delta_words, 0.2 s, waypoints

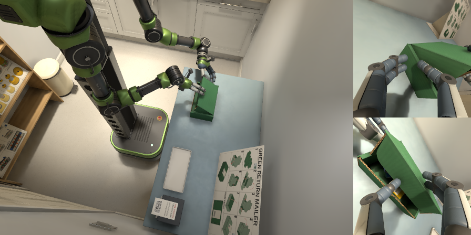R 141 1074 649, 79 60 -9, 45 -68 -58, 47, tips 0 -33 146, 12 29 147, -12 33 147. L 219 1132 759, 41 45 -79, -67 -44 -60, 21, tips 0 20 146, 12 -18 147, -12 -18 146. Base. Camera 2105, 1 91 41, 100 -1 0

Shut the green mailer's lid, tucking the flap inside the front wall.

R left 2 down 9 away 1 tipnear 4 tipright 3 close 16t500512497i500492498m500491498 L left 3 down 10 near 2 tipaway 1 close 15t500494498i500501500m500501500
